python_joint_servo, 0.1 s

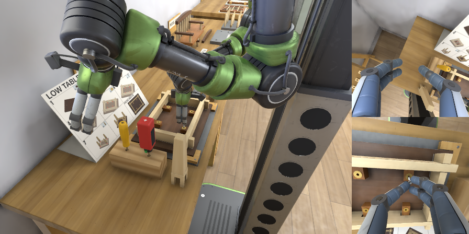R joints -50 -14 91 -26 -100 -50, 262 -60 844, -3 9 -100, -18 98 9, 0, tips 0 -9 146, 12 9 148, -12 4 146. L joints 41 -19 139 47 -111 81, 350 333 1121, 34 13 -93, 31 -95 -2, 33, tips 0 26 145, 12 -25 146, -12 -25 146. Torso joints 816. Base. Camera 56 622 1413, 26 -75 -61, -95 -33 0
right.servo_j([-0.876, -0.240, 1.590, -0.453, -1.753, -0.872])
right.gripper.move(0.000)
right.move_thumb(0.000, -0.009, 0.146)
right.move_index(0.012, 0.009, 0.148)
right.move_middle(-0.012, 0.004, 0.146)
left.servo_j([0.712, -0.335, 2.432, 0.820, -1.931, 1.409])
left.gripper.move(0.033)
left.move_thumb(0.000, 0.026, 0.145)
left.move_index(0.012, -0.025, 0.146)
left.move_middle(-0.012, -0.025, 0.146)
torso.move(0.816)
base.move(0.000, 0.000, 0.000)

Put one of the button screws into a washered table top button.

right.servo_j([-0.847, -0.234, 1.584, -0.438, -1.745, -0.907])
right.move_thumb(0.000, -0.006, 0.145)
right.move_index(0.012, 0.004, 0.146)
left.move_thumb(0.000, 0.025, 0.145)
left.move_index(0.012, -0.024, 0.146)
left.move_middle(-0.012, -0.024, 0.146)
